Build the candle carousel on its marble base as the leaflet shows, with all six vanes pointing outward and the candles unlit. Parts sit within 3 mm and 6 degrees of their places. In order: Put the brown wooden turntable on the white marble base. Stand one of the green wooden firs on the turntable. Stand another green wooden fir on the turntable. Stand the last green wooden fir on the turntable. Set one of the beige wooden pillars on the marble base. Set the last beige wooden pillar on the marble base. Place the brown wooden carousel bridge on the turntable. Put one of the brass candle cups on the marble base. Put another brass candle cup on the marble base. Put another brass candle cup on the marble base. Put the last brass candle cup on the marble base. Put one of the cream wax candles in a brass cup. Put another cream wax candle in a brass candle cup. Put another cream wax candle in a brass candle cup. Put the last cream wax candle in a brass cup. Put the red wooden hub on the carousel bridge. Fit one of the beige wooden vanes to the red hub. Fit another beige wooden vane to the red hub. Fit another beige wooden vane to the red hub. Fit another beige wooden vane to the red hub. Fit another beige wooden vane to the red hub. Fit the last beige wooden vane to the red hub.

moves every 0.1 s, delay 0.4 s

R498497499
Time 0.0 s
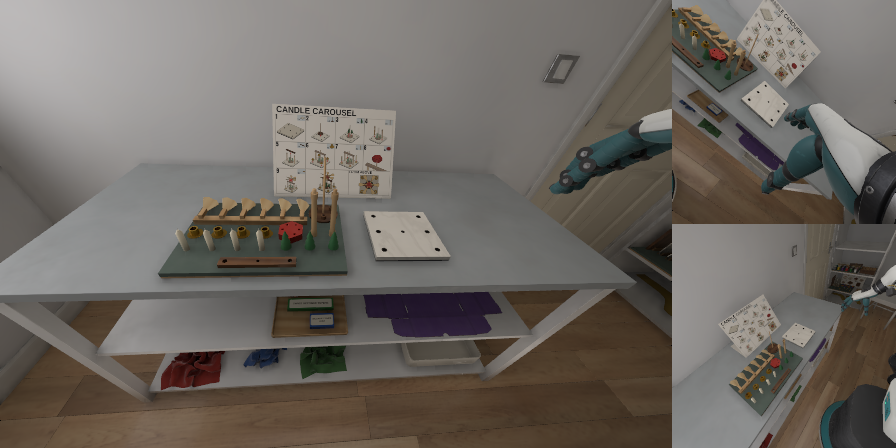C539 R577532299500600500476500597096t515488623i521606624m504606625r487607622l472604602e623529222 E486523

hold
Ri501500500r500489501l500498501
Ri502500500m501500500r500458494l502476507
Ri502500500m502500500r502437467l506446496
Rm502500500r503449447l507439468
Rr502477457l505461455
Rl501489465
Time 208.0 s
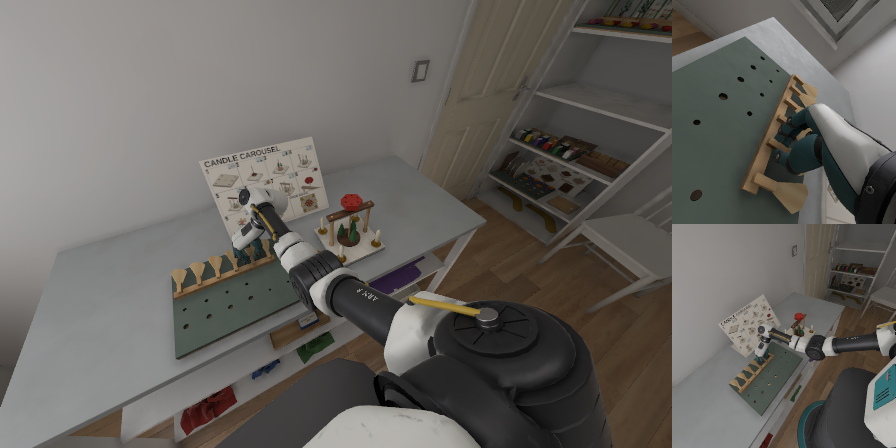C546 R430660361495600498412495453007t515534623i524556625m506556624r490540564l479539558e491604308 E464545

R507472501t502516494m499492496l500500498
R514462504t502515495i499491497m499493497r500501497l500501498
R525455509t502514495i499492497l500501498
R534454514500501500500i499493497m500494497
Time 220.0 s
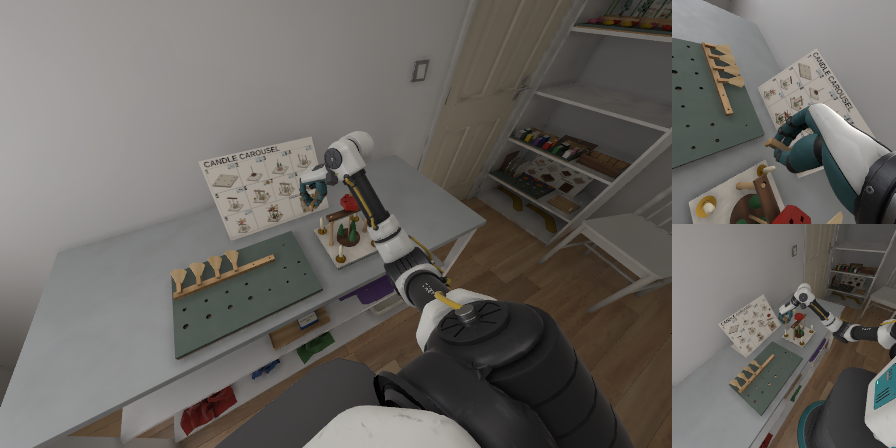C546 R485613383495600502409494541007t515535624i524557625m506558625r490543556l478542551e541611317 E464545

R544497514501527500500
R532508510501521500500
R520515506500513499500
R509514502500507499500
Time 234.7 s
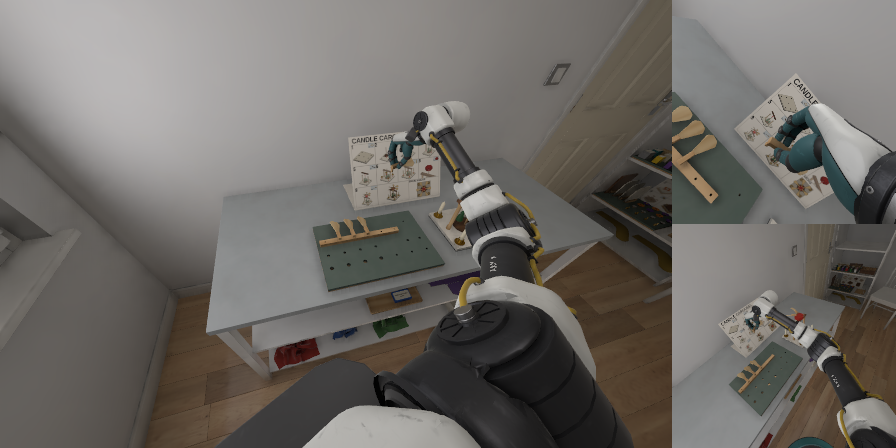C546 R551604419497600508446492584007t515536624i524558624m506558625r490543555l478542550e578582320 E464545

hold
B500498497
B501490488
B501480475
B501471462
B501464454
B502458448
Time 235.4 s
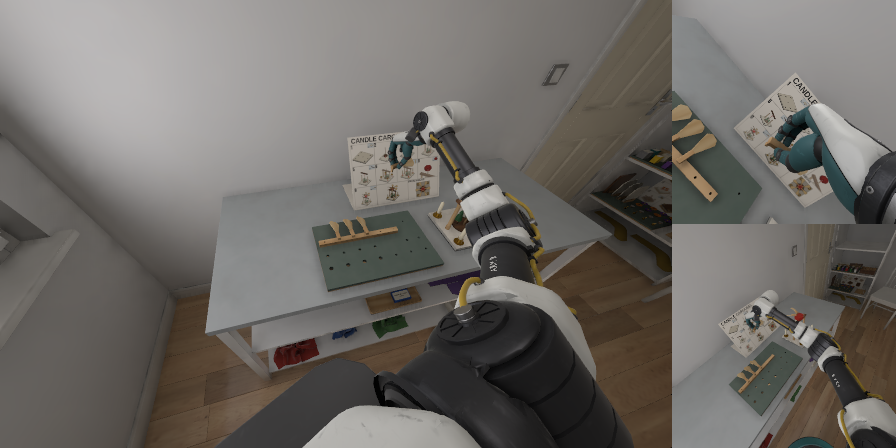C546 R551604419497600508446492583007t515536624i524558624m506558625r490543555l478542550e578582321 E464545

R499497497500500500500 B502457446
R498497497 B501460448
B501464453
B501470461
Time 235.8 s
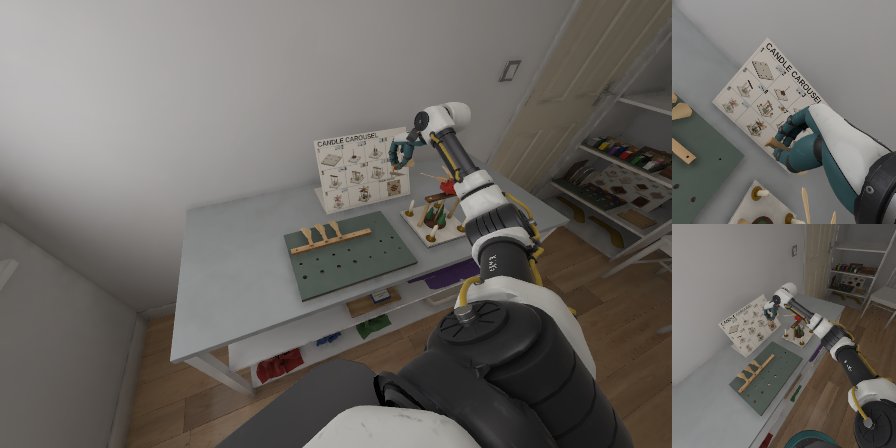C546 R552604420497600508446492584007t515536624i524558624m506558625r490543555l478542550e579582321 E464545

B501480473
B500489486
hold
hold
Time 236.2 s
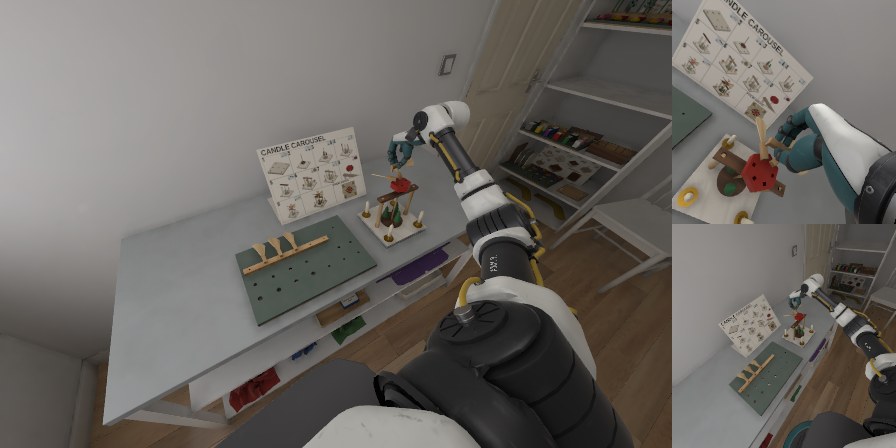C547 R551604419497600508446492584007t515536624i524558624m506558625r490543555l478542550e575582320 E464545

hold
hold
hold
hold
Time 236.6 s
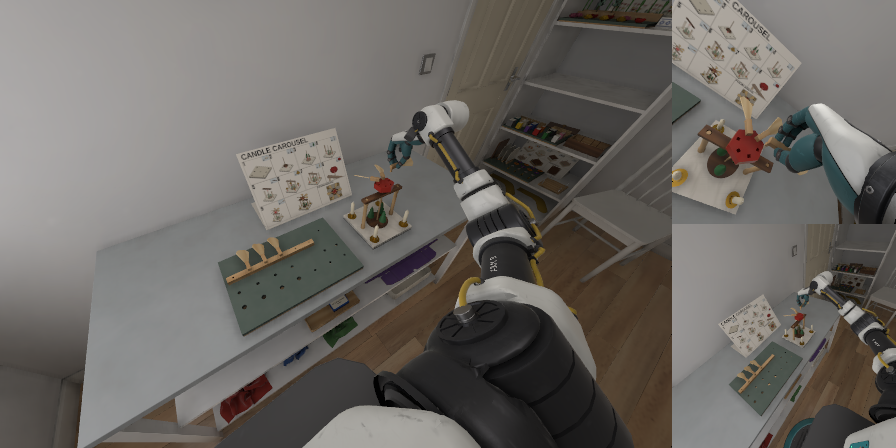C547 R550604419497600508446492584007t515536624i524558624m506558625r490543555l478542550e577582320 E464545

hold
hold
R501504498499499500500
R503511500498498500500
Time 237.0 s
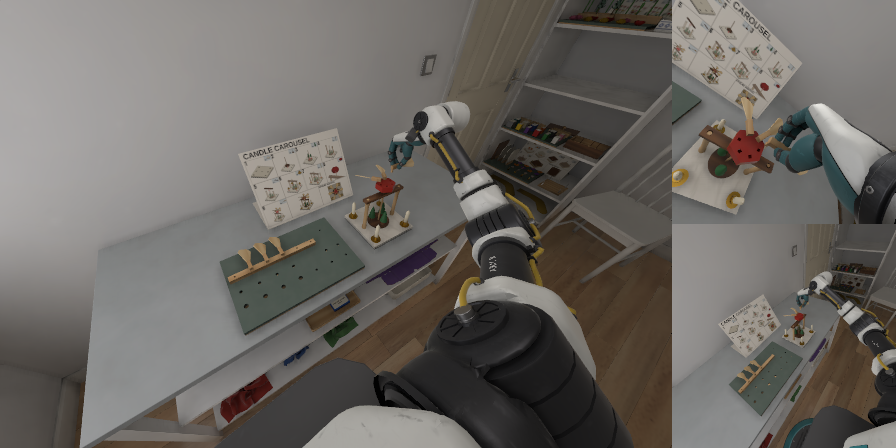C546 R551604419497600508446492584007t515536624i524558624m506558625r490543555l478542550e578582321 E464545

R503512500
R501509499
R501505498
R500501498
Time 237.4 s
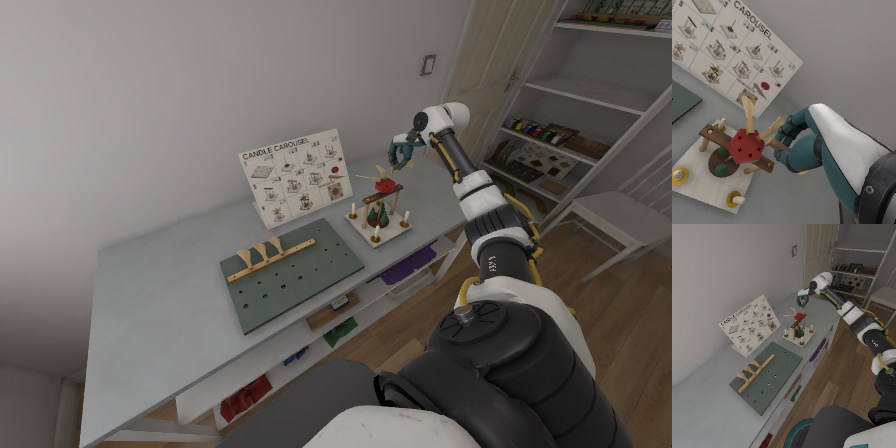C546 R552606419497600507445493583007t515536624i524558624m506558625r490543555l478542550e578582321 E464545

hold
hold
R499498498
hold
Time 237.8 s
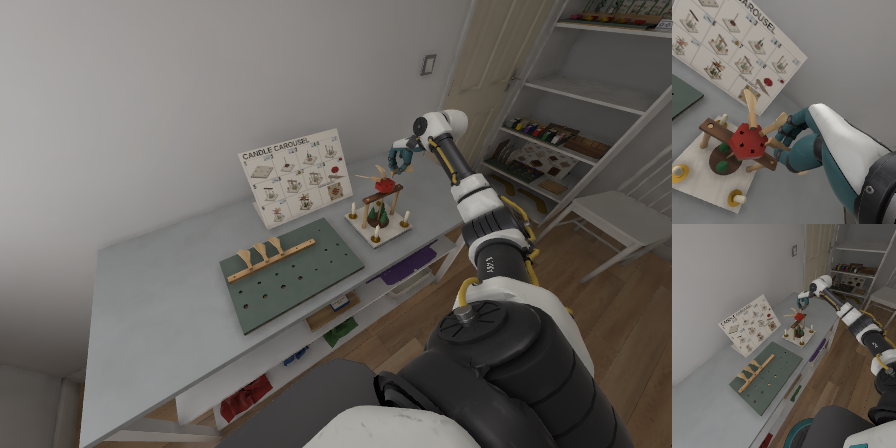C546 R552610420497600506444493583007t515536624i524558624m506558625r490543555l478542550e576583320 E464545

hold
R498500499501499499500
R497501499501498499500
R497502499
R499503499
R500505498
R500506498
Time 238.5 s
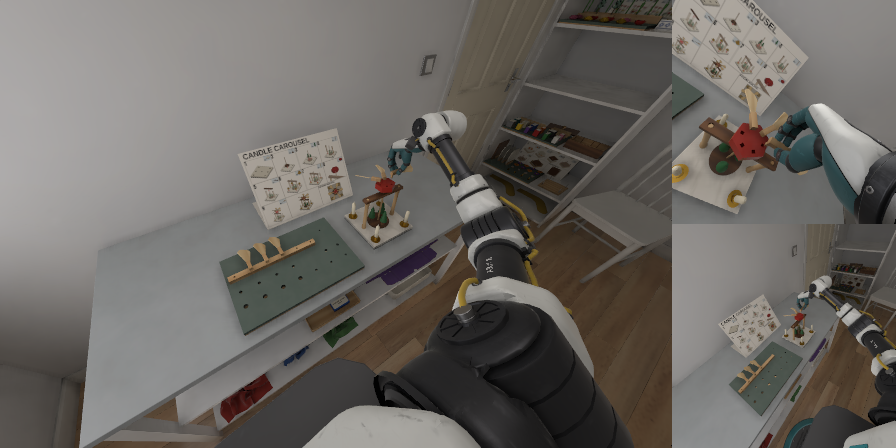C546 R552610420497600506443493582007t515536624i524558624m506558625r490543555l478542550e576584321 E464545

R499505498
R499505498
R499503498t501518493i499493498
hold
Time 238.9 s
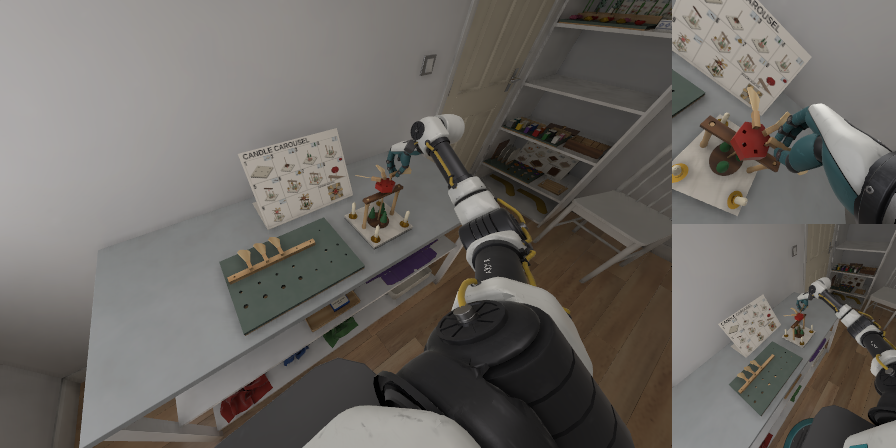C546 R552613420498600507443493582007t515536624i524558624m506558625r490543555l478542550e576585320 E464545

hold
hold
R500499498
R499501498
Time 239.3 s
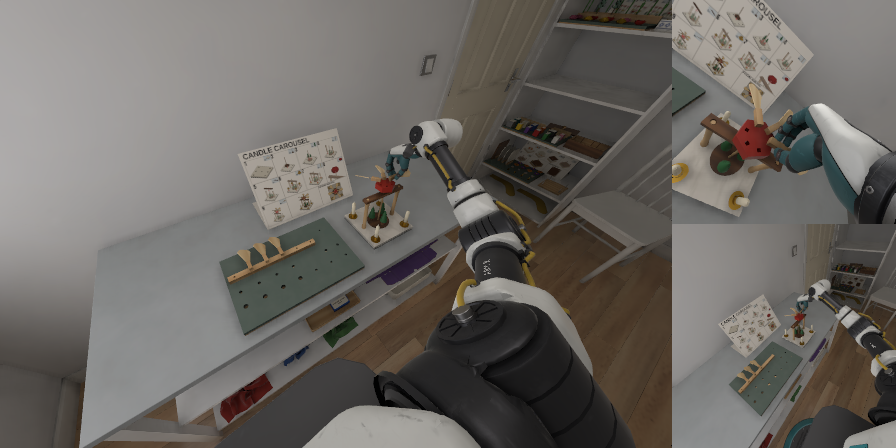C546 R551615420498600507443493582007t515536624i524558625m506558625r490543555l478542550e576586320 E464545

R499502498
R499502498
hold
hold
hold
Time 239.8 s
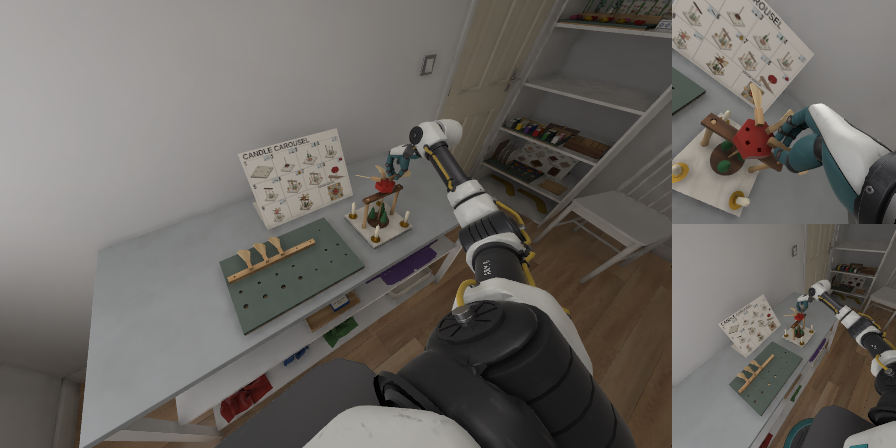C546 R551616420498600507443493582007t515536624i524558625m506558625r490543555l478542550e576586320 E464545

R500497499t500509497i499496499m500496498
R500496499t500499500i500499500m500499500
Rt500498500i500502500m500502500
R499496498t500496500i500504500m500504500
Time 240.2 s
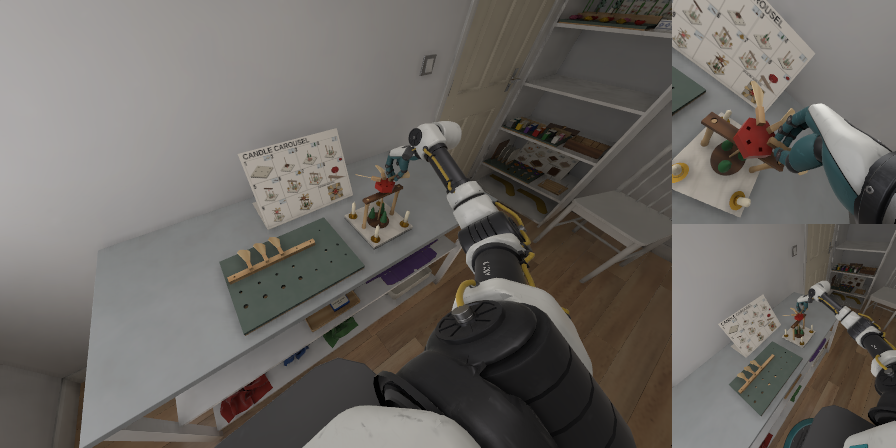C546 R551617420498600507443493582007t515536624i524558625m506558625r490543555l478542550e576586320 E464545

R500491498t500495500i500507500m500507500r500499502l500499501
R498485497t500495500i500505500r500496504l501498505
R485485491r500499505l500499504
R470488483500499500500r500499503l501498504
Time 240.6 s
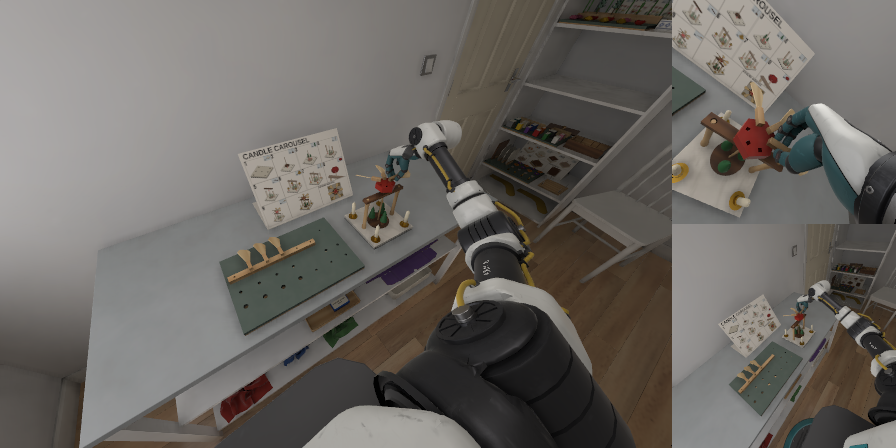C546 R551616420498600506443493582011t515534624i524560625m506559625r490543555l478542550e576586320 E464545

R456490476500496500500r500501505l501499504
R448490472500492500500l501499504
R444493470500489500500l500501503
R443496470500486500500r500500502l500500502
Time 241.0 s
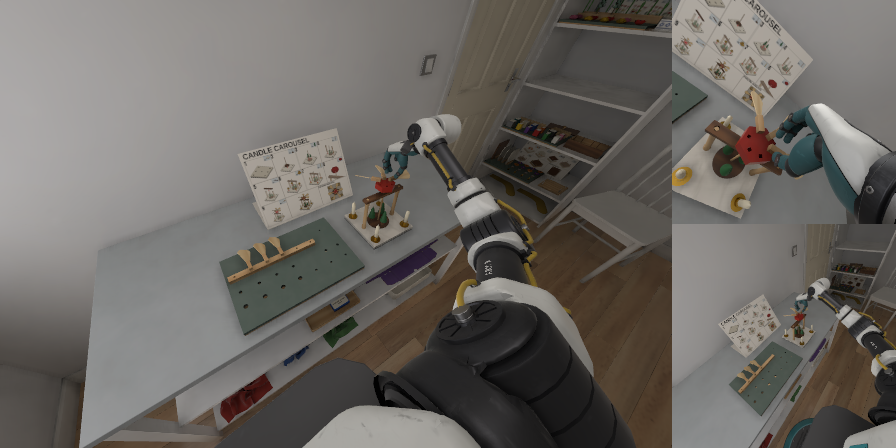C546 R547612418498600507443493582022t515529624i524565625m506566625r490541560l478540554e576585320 E464545

R443501471499484500500
R444507471499481500500r500499501
R447516472499478500500r500499501
R451524474499475500500
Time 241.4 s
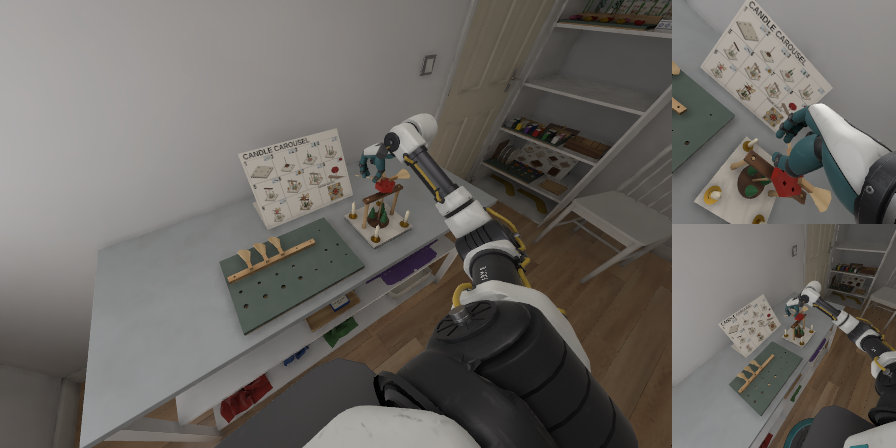C546 R525609406497600507433493574022t515529624i524565625m506566625r490541564l478539559e575590318 E464545

R452530475499473500500
R453532475500471500500
R452531475500471500500
R450528475499471500500
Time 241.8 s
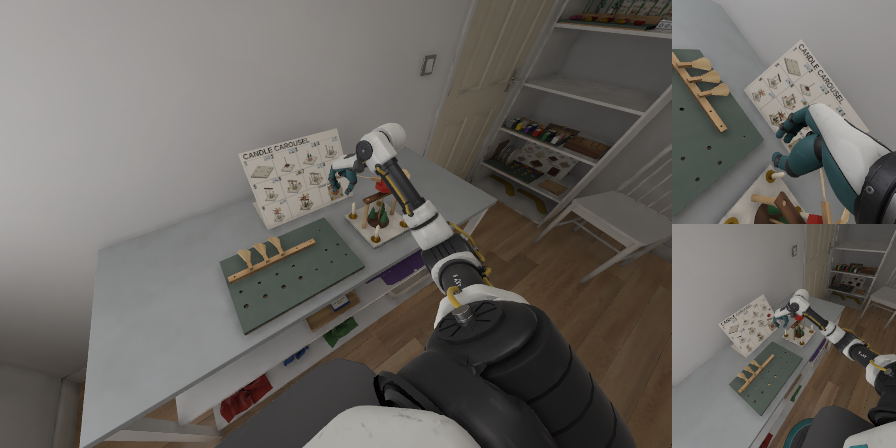C546 R502614394496600504414494550022t515528624i524565625m506566625r490540566l478539560e561602319 E464545

R448526475499471500500
R449526476500471500500
R451530477500469499500
R456534479500469499500
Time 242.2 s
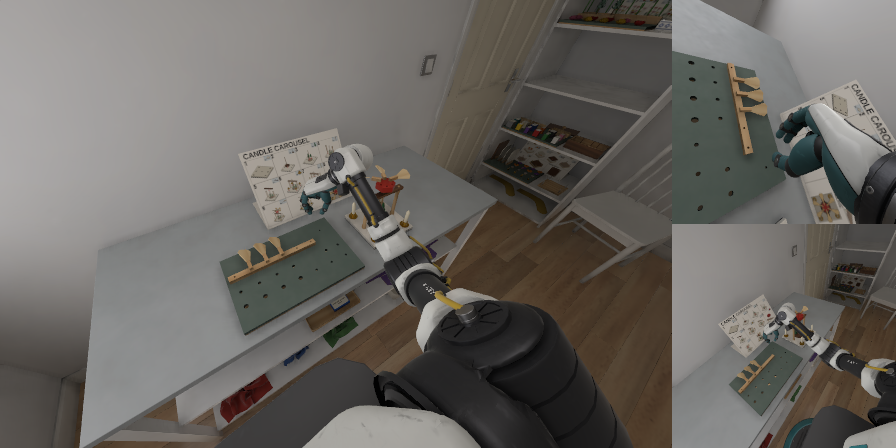C546 R481629384495600502401495510022t515528624i524565625m506566625r490540566l478539560e541611317 E464545

R467536484500475500500
R480534490501483500500
R491523494501492500500
R498510497
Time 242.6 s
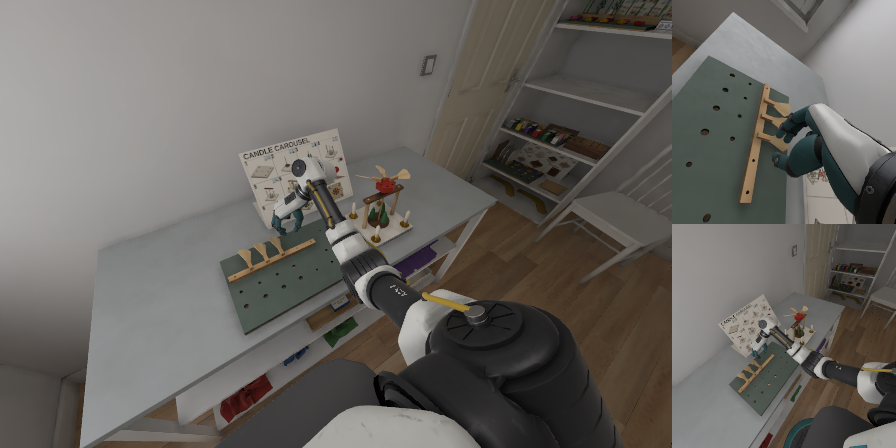C546 R460642374496600498406495465022t515528624i524565625m506566625r490540566l478539560e517611315 E464545

R501503499
R501501499
R500500499500500500500
hold
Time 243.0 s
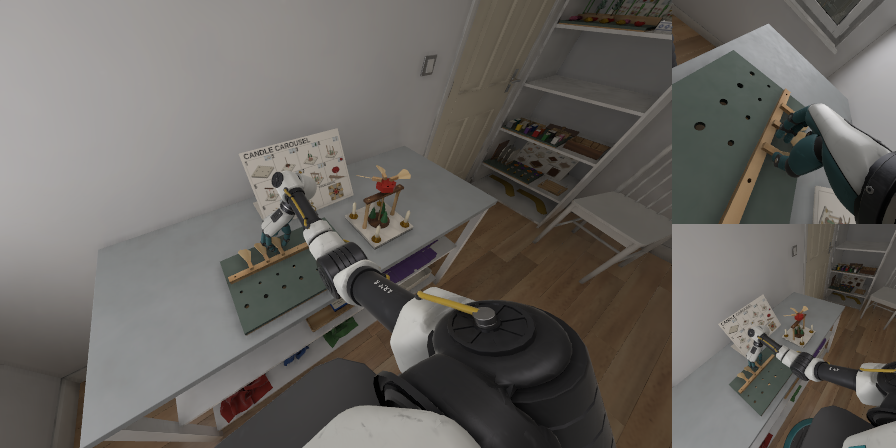C546 R452655370496600497416496446022t515528624i524565625m506566625r490540566l478539560e504606315 E464545

hold
hold
hold
hold
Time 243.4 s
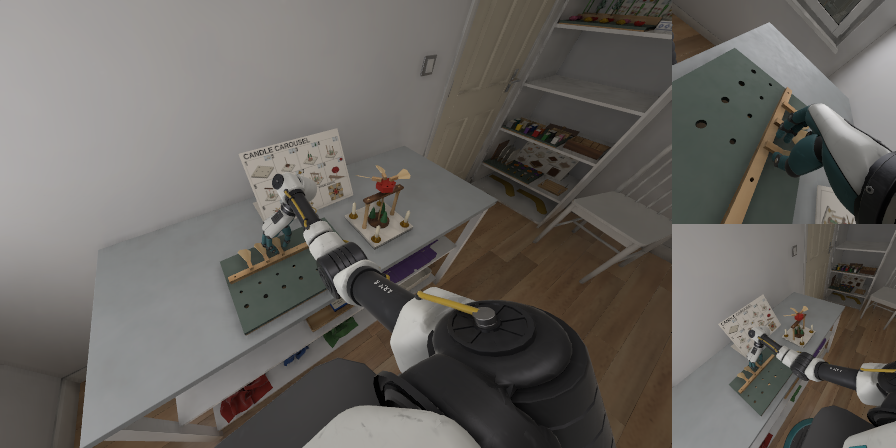C546 R452656370496600497416495446022t515528624i524565625m506566625r490540566l478539560e504606315 E464545

hold
R501498499
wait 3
R500505499
R501511499500501500500
R500509499
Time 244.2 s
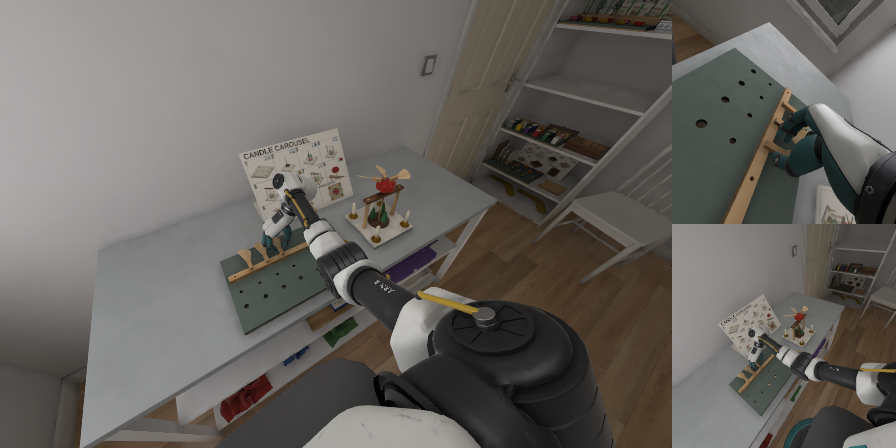C546 R453656370496600497416495446022t515528624i524565625m506566625r490540566l478539560e504605315 E464545

R500503499
hold
R500499498
hold
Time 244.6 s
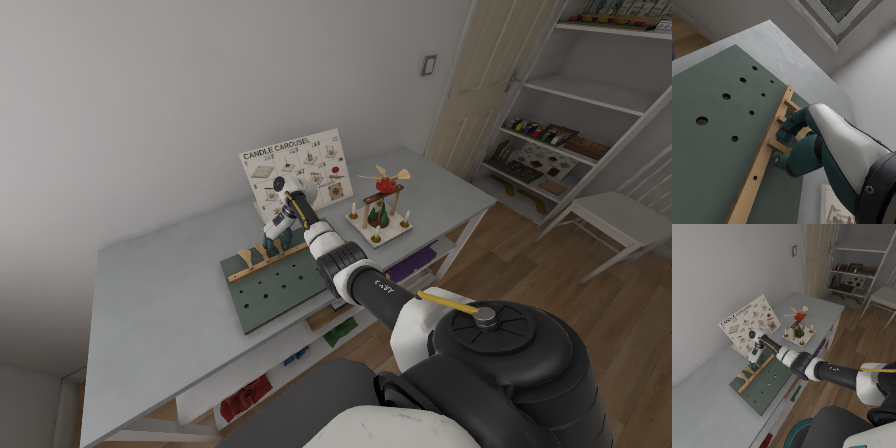C546 R453659370496600497415495447022t515528624i524565625m506566625r490540566l478539560e504605315 E464545

hold
Rt500504500i500496500m500495500
Rt500508500
Rt500503500i500496500m500495500
R499498498t500503500i500496500m500495500
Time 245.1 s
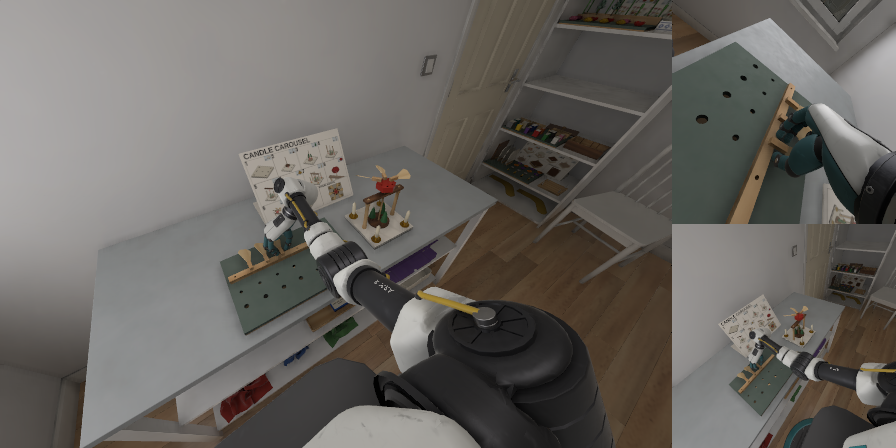C546 R453660371496600497415495447022t515528624i524565625m506566625r490540566l478539560e504605316 E464545

Rt500502500i500496500
Ri500496500
Rt500504499i499498499m500498499
R500498499t502516494i498493497m500492496r500500498l501501498
